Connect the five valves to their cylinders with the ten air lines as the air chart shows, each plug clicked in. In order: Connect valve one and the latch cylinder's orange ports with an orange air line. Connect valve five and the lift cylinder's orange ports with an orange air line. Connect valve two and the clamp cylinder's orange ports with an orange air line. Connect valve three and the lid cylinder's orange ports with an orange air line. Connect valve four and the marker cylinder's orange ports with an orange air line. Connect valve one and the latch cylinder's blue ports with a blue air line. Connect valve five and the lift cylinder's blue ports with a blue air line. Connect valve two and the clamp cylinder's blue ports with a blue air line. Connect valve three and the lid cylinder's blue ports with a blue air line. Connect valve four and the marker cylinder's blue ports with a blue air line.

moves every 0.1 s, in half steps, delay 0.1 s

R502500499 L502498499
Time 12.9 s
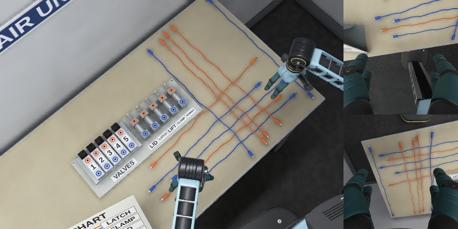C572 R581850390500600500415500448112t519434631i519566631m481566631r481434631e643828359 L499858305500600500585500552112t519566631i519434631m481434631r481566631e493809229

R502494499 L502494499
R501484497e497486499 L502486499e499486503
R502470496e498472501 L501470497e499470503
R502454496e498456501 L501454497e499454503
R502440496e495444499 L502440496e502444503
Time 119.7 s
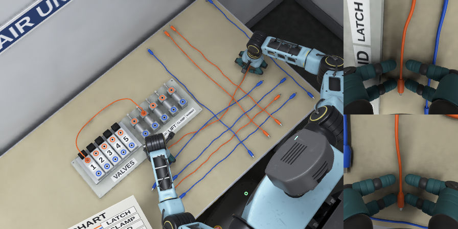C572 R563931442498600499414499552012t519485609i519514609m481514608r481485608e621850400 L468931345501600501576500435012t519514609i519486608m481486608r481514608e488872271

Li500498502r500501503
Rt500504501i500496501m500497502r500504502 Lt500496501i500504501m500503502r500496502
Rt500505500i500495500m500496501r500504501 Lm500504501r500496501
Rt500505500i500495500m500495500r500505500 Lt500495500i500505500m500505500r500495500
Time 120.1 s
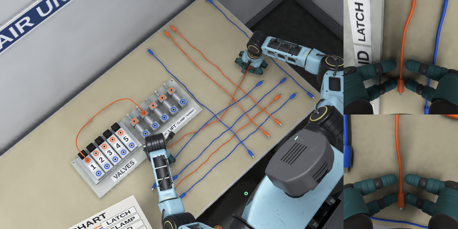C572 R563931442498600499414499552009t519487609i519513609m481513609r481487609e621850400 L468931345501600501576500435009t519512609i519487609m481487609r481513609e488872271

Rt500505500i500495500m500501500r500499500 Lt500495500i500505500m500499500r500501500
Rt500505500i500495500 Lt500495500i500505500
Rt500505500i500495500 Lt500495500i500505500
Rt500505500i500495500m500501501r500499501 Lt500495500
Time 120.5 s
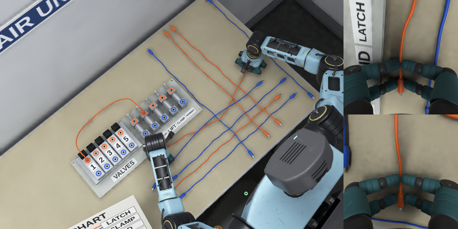C572 R563931443498600499414499551000t519493609i519508609m481512608r481487608e621851400 L468931345501600501576500435000t519507609i519492609m481488608r481513608e488872271

Rt500501499i500498499m500499500r500501500 L499510498t500500501i500501500
Rt500503497i500494496m500494497r500506497 Lt500498498i500504497m500504498r500496498
Rt500506495i500490493m500490494r500509495 Lt500495496i500508494m500508496r500492496
Rt500507495i500489492m500490494r500510494 Lt500494495i500510493m500510494r500490494
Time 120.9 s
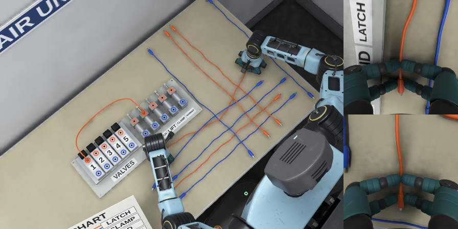C572 R563931443498600499414499552000t519494608i519507608m481511608r481488607e621851400 L468931345501600501576500435000t519506608i519492608m481488608r481512608e488872271

R501506497i500490493 L499508498500500500500
R501504497 L499504498
R501500497 L499502498
R501496497 L499498498
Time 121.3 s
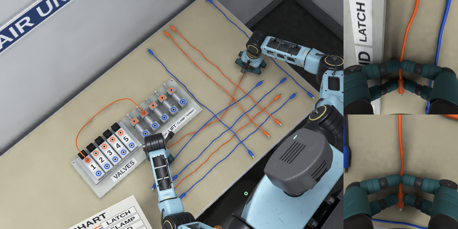C572 R563931443498600499414499551000t519494608i519507608m481510607r481489607e621851400 L468931345501600501576500435000t519506608i519493608m481490607r481511607e488873271

R501490497 L499492498
R501484497 L501484497
R501476497 L500476496
R502474496 L501474495
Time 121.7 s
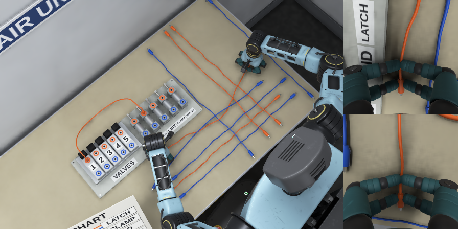C572 R563930443498600499414499552000t519494608i519507608m481510608r481489608e622850400 L467930345501600501576500435000t519506608i519493608m481490607r481511608e488873271

R502480496
R501488497 L501490497
hold
hold
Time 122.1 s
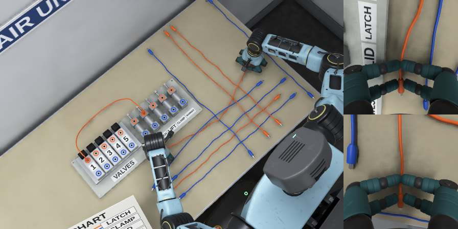C572 R563927443498600499414499552000t519494608i519507608m481510608r481489608e623848401 L468927345501600501576500435000t519506608i519493608m481490607r481511608e488872270

hold
hold
R501490497t500509493i500486488m500487490r500513490 L501490497t500491493i500514489m500513491r500487490
R501482497t500512489i500482483m500483485r500517485 L501484497t500488490i500518484m500517486r500483485
Rr500518484 L501484497i500518483
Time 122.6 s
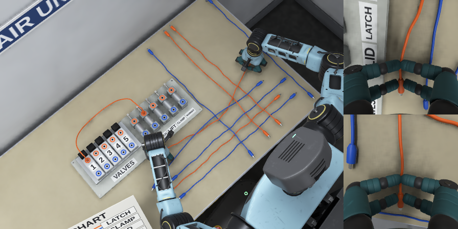C572 R563927443498600499414499552000t519494608i519507608m481510607r481489607e623848401 L468927345501600501576500435000t519506608i519493608m481490607r481511608e487872270

Rt500512489i500482482m500483484 Lr500482484
Ri500482483m500483485 Lm500516486
R501496497
hold
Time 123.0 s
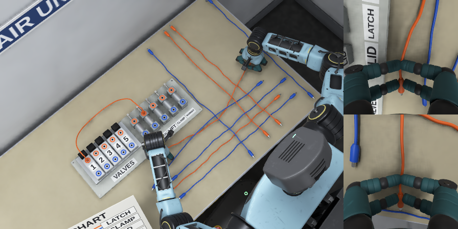C572 R563925443498600499414499552000t519495608i519506608m481510607r481490607e624847401 L468925345501600501576500435000t519506608i519494608m481491607r481511607e487872270

hold
hold
hold
R498486497500504500500 L497486499500496500500
R495470496500508500500 L494470501503494501500
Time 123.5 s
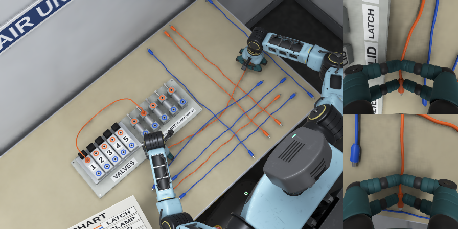C572 R563925443498600499414499552000t519495608i519506608m481510607r481490607e624847401 L468925345501600501576500435000t519506608i519494608m481491607r481511607e487872270

R491438496498518501500 L490438506507486500500
R486410496495526503500 L486412508516480500500
R481392495492534507500e507464512 L484394512525476499500
R480384493489536509500 L482390513534472499500
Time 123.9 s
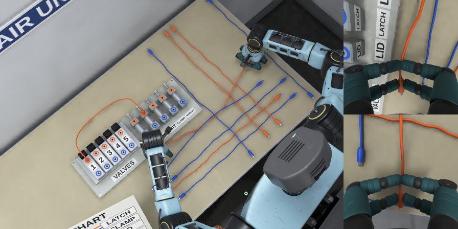C572 R561917443498600498419499558000t519495608i519506608m481509607r481490607e625845402 L466917346501600505580502440000t519506608i519494608m481491607r481511607e486871270

R479388491484538509500 L481392515538472499500
R479396491482538508500 L484400516542472497500
R479408491483536510500 L484410516544474496500
R479418491486536512500 L485422513544476496500
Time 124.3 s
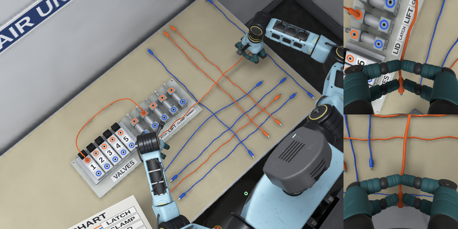C572 R558901442493599493431500572000t519495608i519506608m481509607r481490607e626839403 L464901349499598522588511453000t519506608i519494608m481491607r481511607e485871267

R480426489489534513500 L485430513545476497500
R479430487490534515500 L484436512545476497500
R475434484491536517500 L484438512545474497500
R472436484491538517500 L481438511544474496500
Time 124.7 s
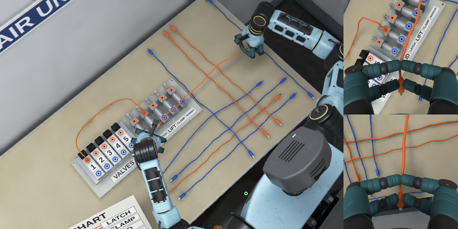C572 R554886440483598488449502586000t519495608i519506608m481509607r481490607e627836404 L461887353496588547594519472000t519506608i519495608m481491607r481511607e487874263

R467436482491542517500 L476438514543472494500e515514489
R460436479491544517500 L470436515538472494500
R451436480490546515500 L464438518530470492500
R439438482488546516500 L458440524526470492500
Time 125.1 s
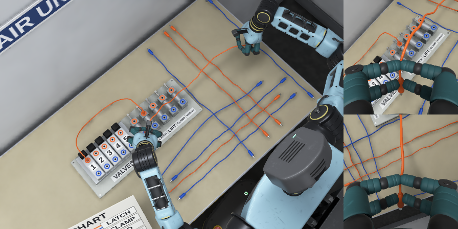C572 R549877438472595488467502594000t519495608i519506608m481509607r481490607e629834404 L458878356491576564597521489000t519506608i519495608m481491607r481511607e490876261

R421444490484542521500 L448444534517468490500
R401450497480538525500 L441448546513468490500
R383462505477530529500 L437458559507470492500
R370474506478524534500 L441470571505474493500
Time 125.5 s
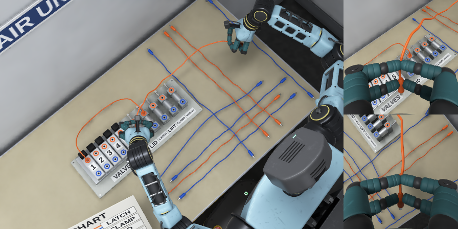C572 R536866436459590490494509599000t519495607i519506608m481509607r481490607e623837405 L449867362482568571598515510000t519506608i519495608m481491607r481511607e488874268

R363486503478516538500 L451482579504476495500
R360496497480512541500e413534497 L460490583505478497500
R365504490485508546500 L470498580507480500500
R369510485490506547500 L476506574509482504500
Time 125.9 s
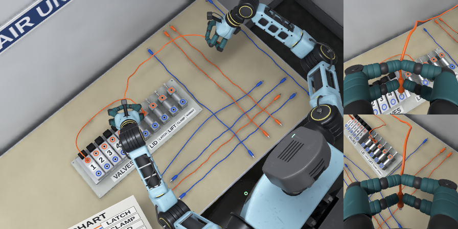C572 R514863438441579483502522598000t519495607i519506608m481509607r481490607e608843406 L439863375475567570596511524000t519506608i519495608m481491607r481511607e486867280

R380518479497502550500 L480514562509486508500
R389522476504500551500 L481518550510488513500
R402528471511500551500 L483524535510490517500
R414532462516504551500 L486528520514490520500
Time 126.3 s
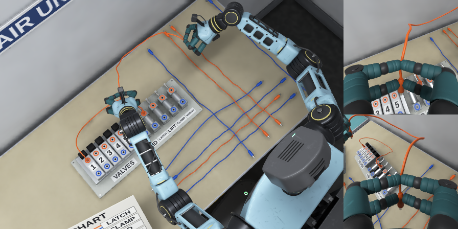C572 R493865435422560481497526596000t519495607i519506608m481509607r481490607e597850403 L435865386467563570594512533000t519506608i519495607m481491607r481511607e487863287

R425538453517508550500 L490536506517490522500
R435542443519514549500 L493540492520490523500
R443548433520520546500 L498546480525490523500
R449550428520524544500 L503550473526492522500
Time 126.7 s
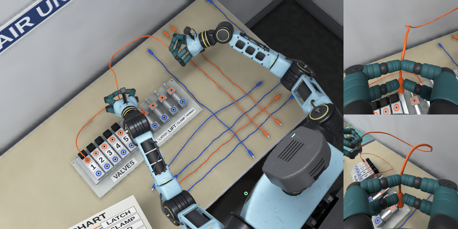C572 R480869430410541486493518598000t519495607i519506608m481509607r481490607e594861396 L433869389458555572590518539000t519506608i519495607m481491607r481511607e491867285

R456554424521528541500 L506554466533494521500t500489491i500515486m500515488r500484487
R462556422519532537500 L506556462537494520500t500490493i500513489m500512491r500487490
R466562420518536531500 L503562457542496517500t500492494i500511491m500510493r500489492
R468566419516540528500 L501566453545496511500i500511492
